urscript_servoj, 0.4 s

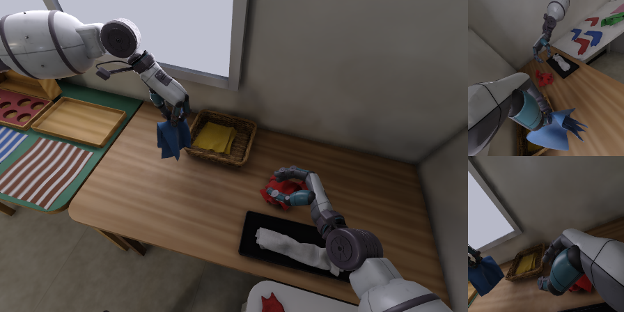R joints 107 77 -96 118 105 -11 42, 675 -218 200, 3 86 -52, 100 -3 0, 37, tips 21 29 153, 30 87 154, 6 86 154. L joints 116 54 -83 104 109 -63 -36, 696 149 246, 1 0 -100, -16 99 0, 0, tips 20 -44 154, 30 -62 155, 6 -61 154. Torso joints 408. Base. Camera 319 -219 777, 54 22 -81, 46 -88 7
servoj([1.8683, 1.3522, -1.6730, 2.0518, 1.8357, -0.1916, 0.7359]) # right
rq_move(175) # right
set_thumb([0.021, 0.029, 0.153]) # right
set_index([0.030, 0.087, 0.154]) # right
set_middle([0.006, 0.086, 0.154]) # right
servoj([2.0309, 0.9455, -1.4569, 1.8152, 1.9100, -1.0998, -0.6206]) # left
rq_move(255) # left
set_thumb([0.020, -0.044, 0.154]) # left
set_index([0.030, -0.062, 0.155]) # left
set_middle([0.006, -0.061, 0.154]) # left
set_torso([0.408])
set_base([0.000, 0.000, 0.0000])

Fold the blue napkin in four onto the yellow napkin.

set_thumb([0.022, 0.029, 0.153]) # right
set_middle([0.006, 0.087, 0.154]) # right
servoj([2.0214, 0.9535, -1.4430, 1.7680, 1.9263, -1.1227, -0.6683]) # left
set_thumb([0.023, -0.063, 0.148]) # left
set_index([0.029, -0.052, 0.151]) # left
set_middle([0.006, -0.057, 0.152]) # left
set_base([0.000, 0.000, 0.0001])
